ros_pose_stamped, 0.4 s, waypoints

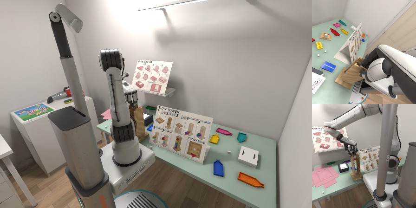R 326 246 1090, 0 -4 -100, 5 -100 4, 0, tips 21 56 176, 33 77 178, 9 77 177, -15 61 79, -31 60 72. Base. Camera -298 -582 1561, 66 62 -42, 66 -75 -5
pose: {position: {x: 0.3262, y: 0.2457, z: 1.0904}, orientation: {x: 1.000, y: 0.023, z: 0.000, w: 0.022}}
gripper: {position: 0.0003}
thumb: {thumb_x: 0.0210, thumb_y: 0.0556, thumb_z: 0.1764}
index: {index_x: 0.0332, index_y: 0.0770, index_z: 0.1780}
middle: {middle_x: 0.0087, middle_y: 0.0774, middle_z: 0.1774}
ring: {ring_x: -0.0147, ring_y: 0.0608, ring_z: 0.0794}
little: {little_x: -0.0311, little_y: 0.0595, little_z: 0.0722}
base: {forward: 0.0000, left: 0.0000, turn_left: 0.000}

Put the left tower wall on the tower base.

pose: {position: {x: 0.3213, y: 0.2452, z: 1.0919}, orientation: {x: 0.999, y: 0.031, z: 0.005, w: 0.020}}
gripper: {position: 0.0000}
thumb: {thumb_x: 0.0232, thumb_y: 0.0766, thumb_z: 0.1685}
index: {index_x: 0.0311, index_y: 0.0656, index_z: 0.1739}
middle: {middle_x: 0.0079, middle_y: 0.0667, middle_z: 0.1718}
ring: {ring_x: -0.0143, ring_y: 0.0606, ring_z: 0.0794}
little: {little_x: -0.0303, little_y: 0.0594, little_z: 0.0723}
base: {forward: 0.0000, left: -0.0001, turn_left: 0.000}
